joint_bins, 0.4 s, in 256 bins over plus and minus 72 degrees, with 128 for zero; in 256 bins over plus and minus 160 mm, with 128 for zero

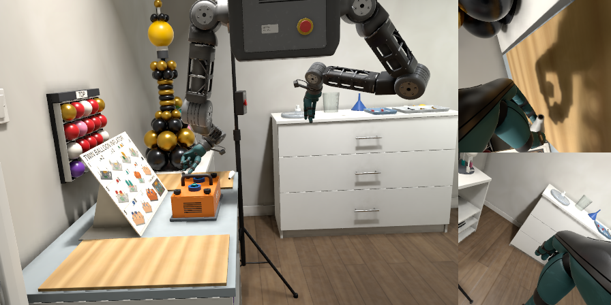R joints 5 43 -47 134 0 -83 61, 371 -139 254, 0 0 -100, 100 -1 0, 96, tips 15 -12 123, 21 106 124, 4 106 125, -13 107 122. L joints -1 11 -9 73 -31 -105 45, 280 407 53, -82 21 -54, -41 -87 27, 8, tips 15 -30 124, 15 -61 125, 6 -44 66, -10 -40 58. Torso joints 505. Base. Camera -1239 100 476, 97 7 -22, 6 -100 -6

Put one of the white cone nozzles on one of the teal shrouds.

128 128 128 128 128 128 128 255 128 128 128 128 128 128 128 128 128 128 128 128 93 142 135 180 163 140 85 0 128 128 128 128 128 128 128 127 127 128 128 128 128 128 128 128
